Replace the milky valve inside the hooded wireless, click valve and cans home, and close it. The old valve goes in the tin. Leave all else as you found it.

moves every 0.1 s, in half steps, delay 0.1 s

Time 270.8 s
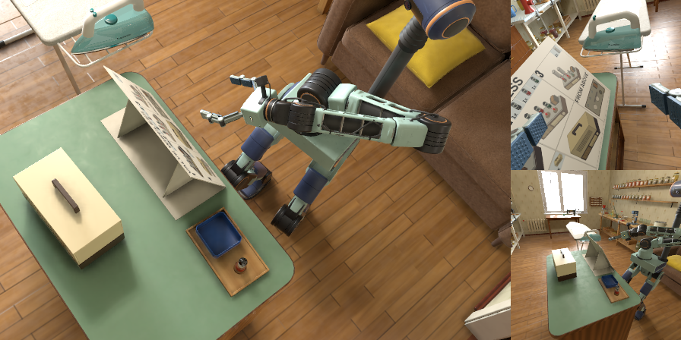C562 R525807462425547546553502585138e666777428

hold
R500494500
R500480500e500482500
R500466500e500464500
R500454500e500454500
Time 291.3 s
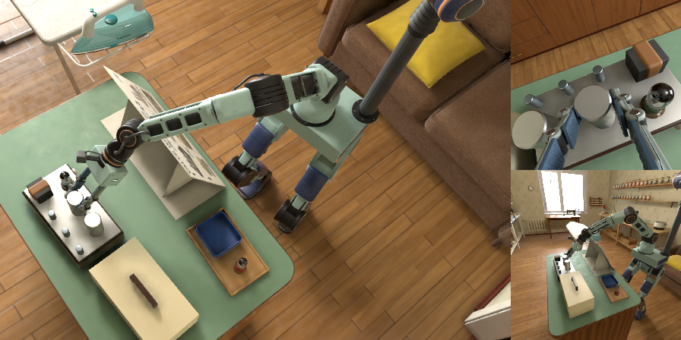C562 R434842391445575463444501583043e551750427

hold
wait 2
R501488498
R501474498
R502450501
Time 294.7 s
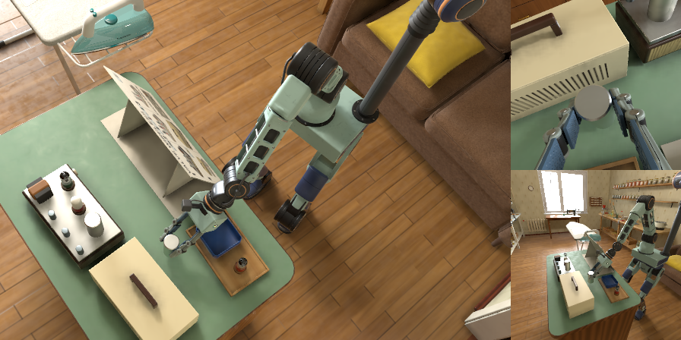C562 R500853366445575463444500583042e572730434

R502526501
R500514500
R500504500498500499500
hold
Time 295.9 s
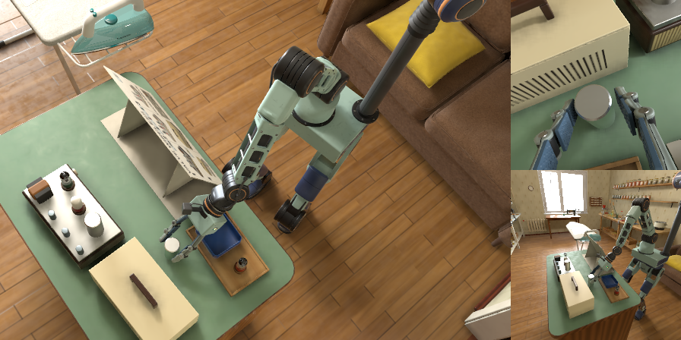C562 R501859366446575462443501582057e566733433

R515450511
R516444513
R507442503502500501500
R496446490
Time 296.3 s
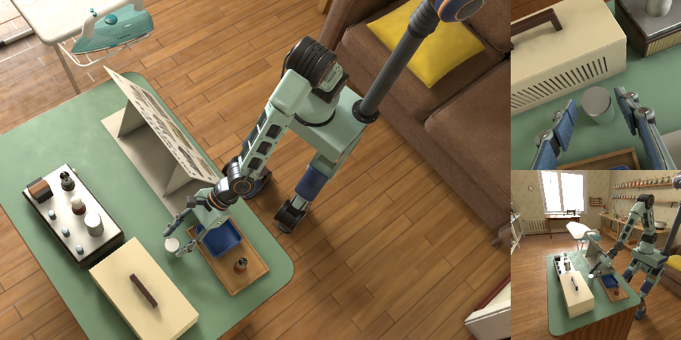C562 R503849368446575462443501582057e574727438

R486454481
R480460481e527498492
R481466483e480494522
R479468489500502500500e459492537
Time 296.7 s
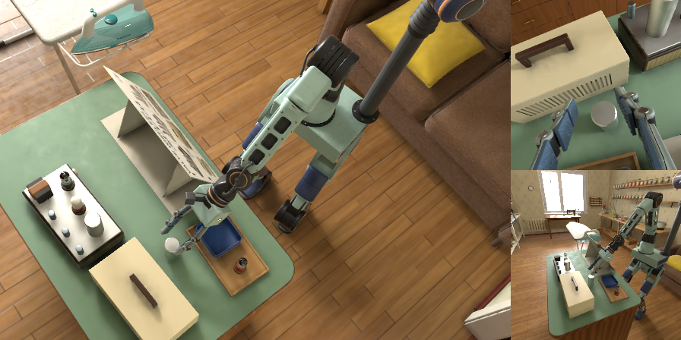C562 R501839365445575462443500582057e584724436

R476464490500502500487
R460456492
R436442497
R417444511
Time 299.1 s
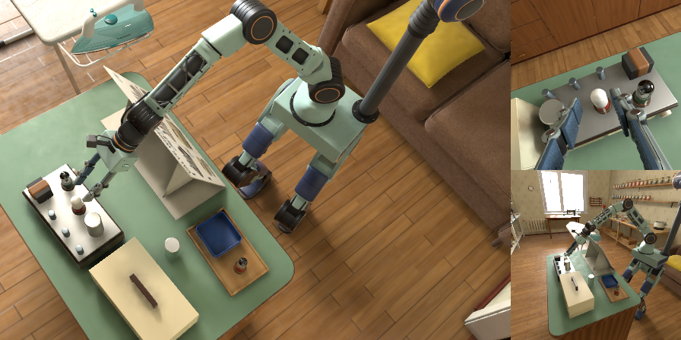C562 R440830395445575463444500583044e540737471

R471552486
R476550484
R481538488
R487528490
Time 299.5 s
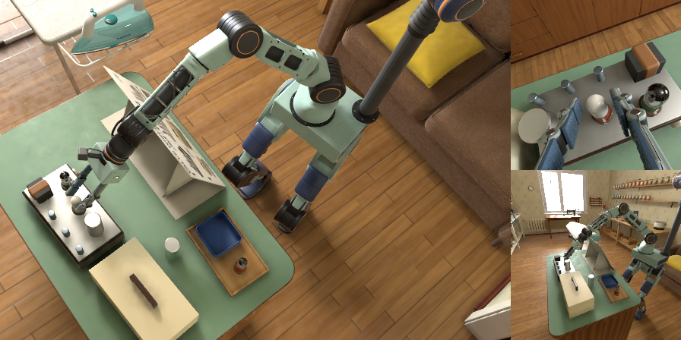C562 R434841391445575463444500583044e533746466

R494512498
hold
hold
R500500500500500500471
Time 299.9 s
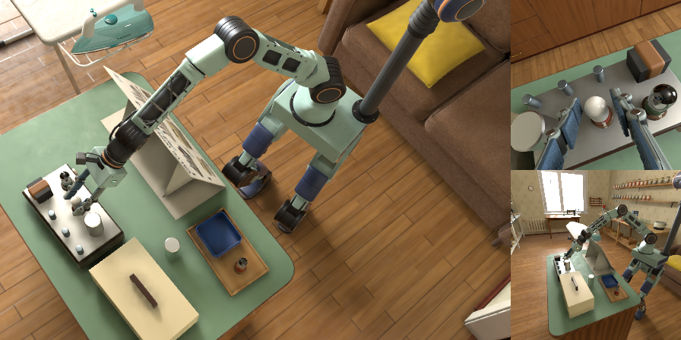C562 R433844391445575463444500583044e531748465

hold
hold
hold
hold
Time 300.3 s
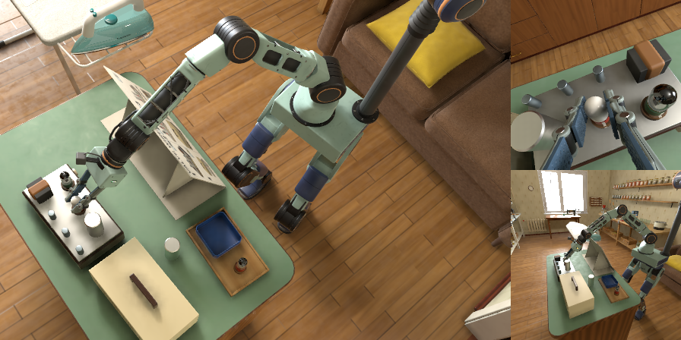C562 R433844391445575463444500583026e531748465

hold
hold
hold
R500486500
R501472498
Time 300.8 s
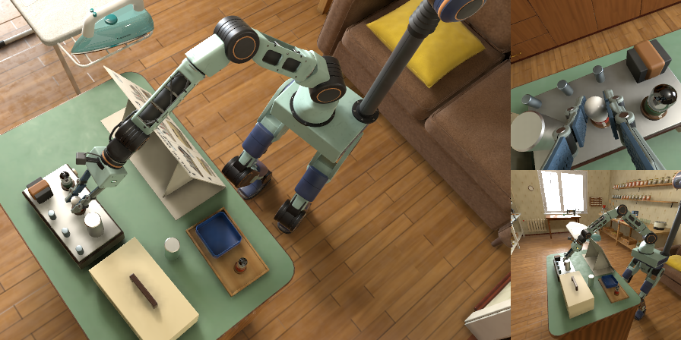C562 R433844391445575463444500583025e531748465

R501452498500500500500
R504434495500500500500
R516430492502502494500
R527418481503504493500
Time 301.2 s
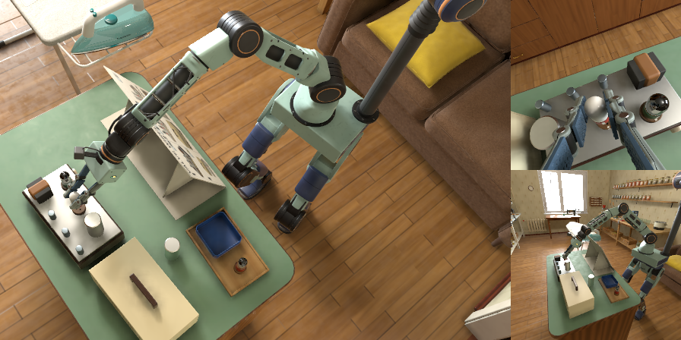C562 R434834390446575464444500583025e533746467

R543408475506504492500
R556416469506504492500
R567430469506504492500
R580440470504504491500
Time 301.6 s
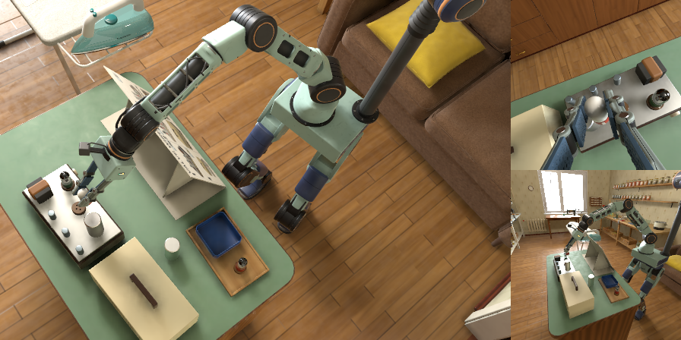C562 R444815384449580468447501585025e540738466

R592456471504504491500
R598474478505504493500
R605490481505504493500
R607502488506504492500
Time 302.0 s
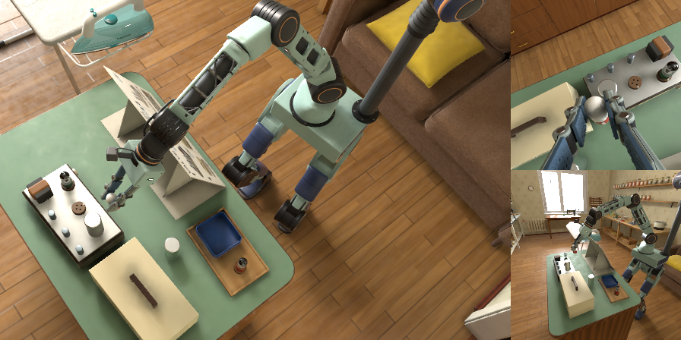C562 R464806378452583471450501587025e552729463

R603518493506504490500
R604530495505502489500
R600538500504502491500
R598544504506504492500
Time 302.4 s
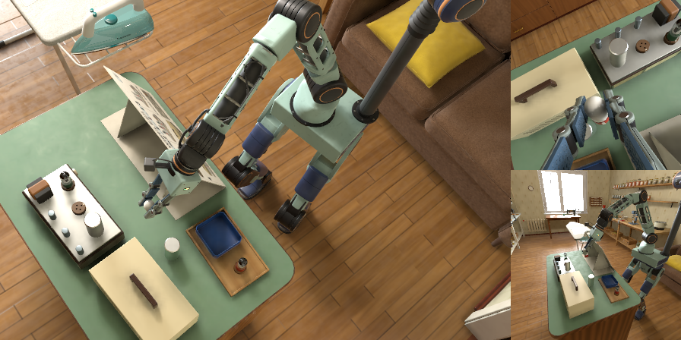C562 R487810376457587475452501588025e563722463

R593550506506504492500
R592558508506504492500
R590560512503504493500
R588562513503504493500
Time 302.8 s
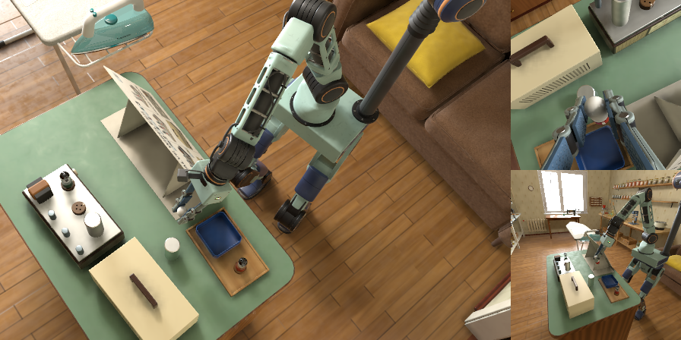C562 R505820378461589479455501589025e571719461

R583566515506502492500
R578570515506502492500
R573570517503504493500
R566564514503504493500
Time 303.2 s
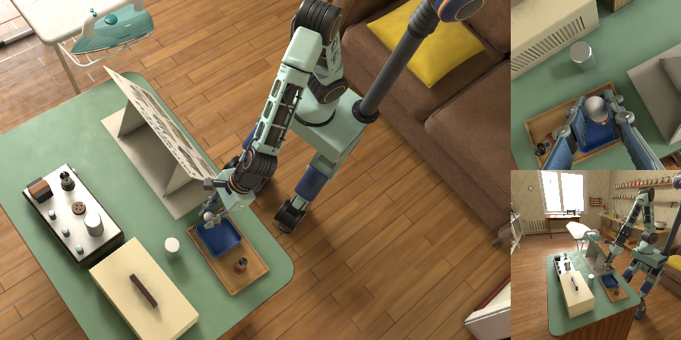C562 R526837381465592483457501590025e575718459

R546550510
R529534508502500496500
R515516506
R504506502
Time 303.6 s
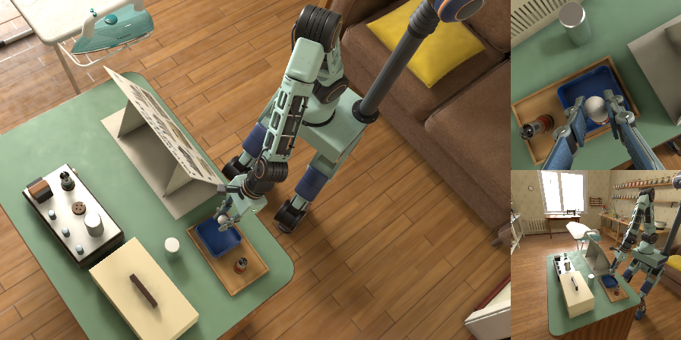C562 R535847383468593485458501591025e575719454

hold
hold
R504502491500500500508
R508508482
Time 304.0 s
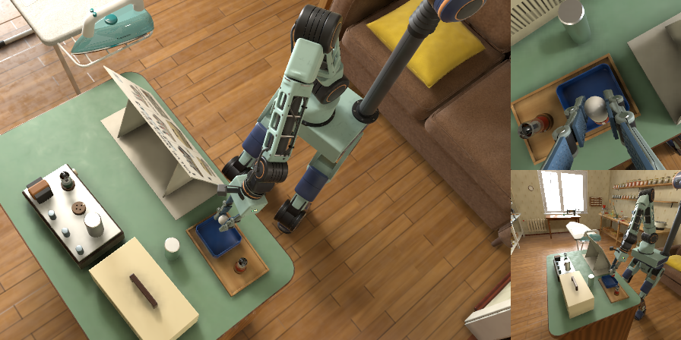C562 R535847383468594485458501591025e575719454

R506528485
R502544494
R501544498500500500500
R500536500
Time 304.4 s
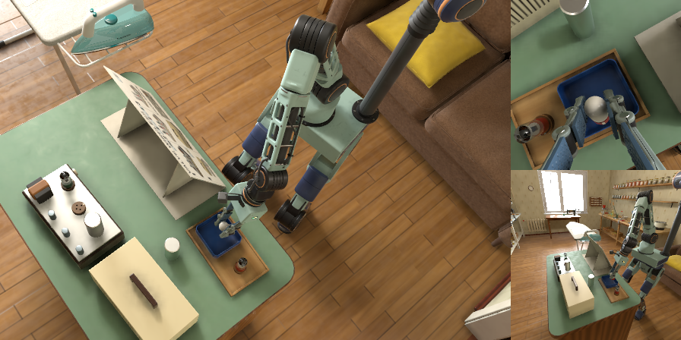C562 R536853380468594485458500591026e572722449

R494524498498500506500
R491516496496500509500
R486512492494500515500
R480518492490500518500
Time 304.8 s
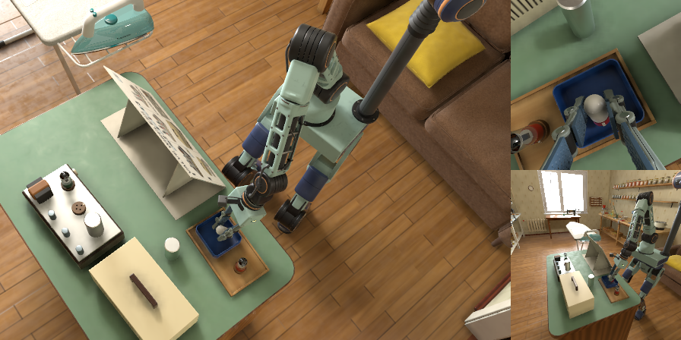C562 R535858380464592483458500591026e572724444

R483522493489500521500
R491520496490500524500
R498516499492500520500
R503512499492500514500
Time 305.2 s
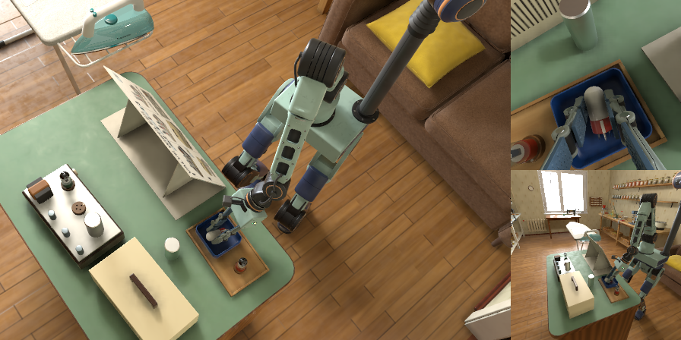C562 R532863378450583477458500591026e578726436

hold
R503502499498500504500
hold
hold
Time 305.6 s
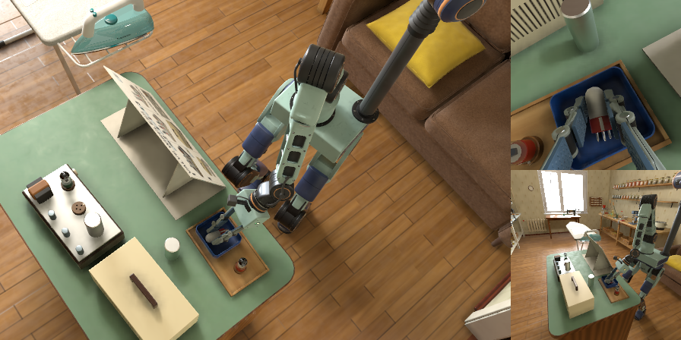C562 R532864379446580475458501591026e578728433

R500500500500500500510
hold
hold
hold
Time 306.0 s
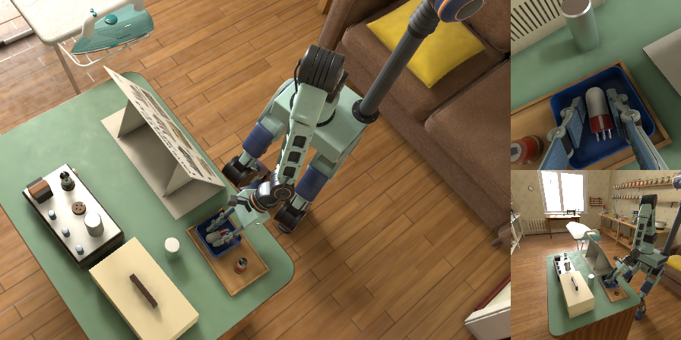C562 R532864379446580475458500591036e578728433

R500498500
R503482503
R510464506
R516444509
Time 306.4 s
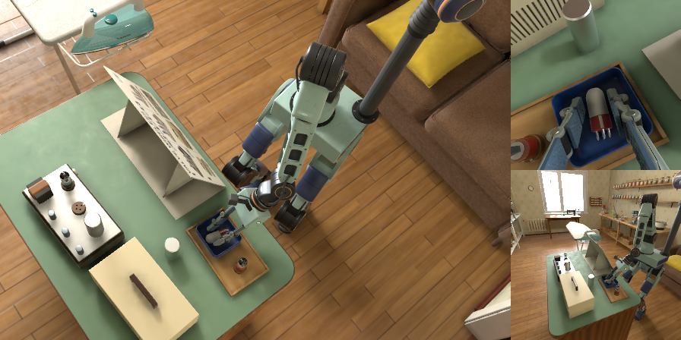C562 R533861379446580475458501591036e579727434

R523432507500498500500
R532432502500488500500
R539440495498476504508
R545448486498468504500
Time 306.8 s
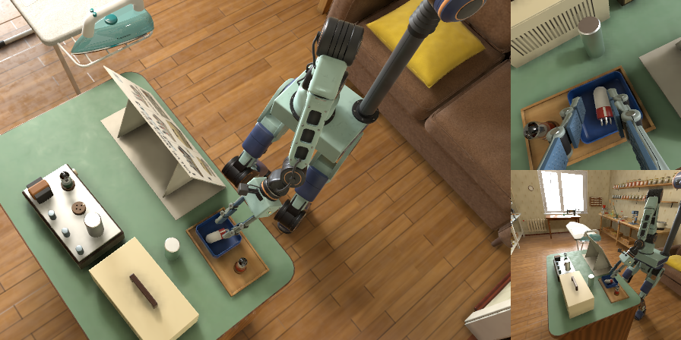C562 R539847380447580471452501588036e587719446

R550454478497466503500
R554464468496466505500
R552478463496468505500
R547494455497468503500
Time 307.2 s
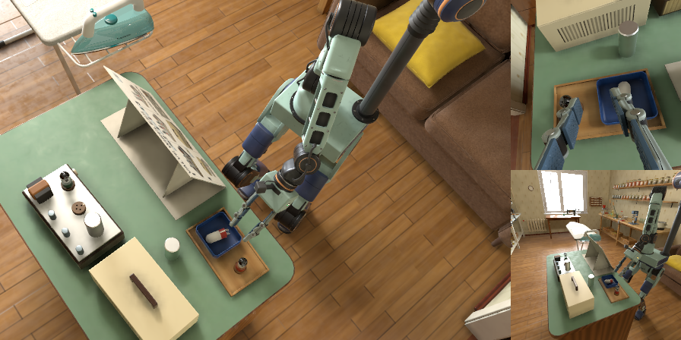C562 R550838374454577456431501573044e593714457

R535510456497470503500
R521518465497478501500
R509516478497486501500
R503508488
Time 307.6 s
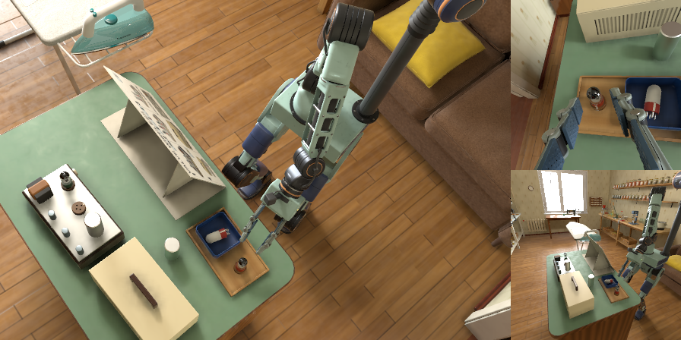C562 R557840366462575446419500559044e592715454

R499502497500498500500
hold
hold
R497514492
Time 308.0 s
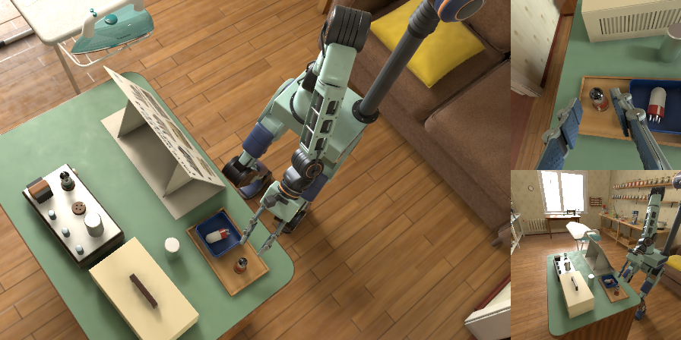C562 R557841365462575445418500557044e591716453

R493530486
R490548478
R487556475
R483556473
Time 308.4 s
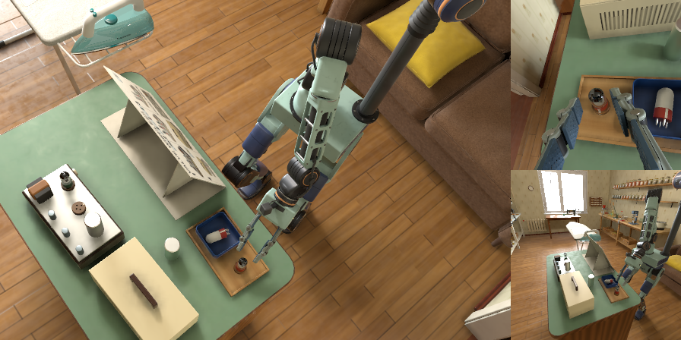C562 R555848362462575446418500557044e586719446

R486548477
R490536483
R494524489
R495510496
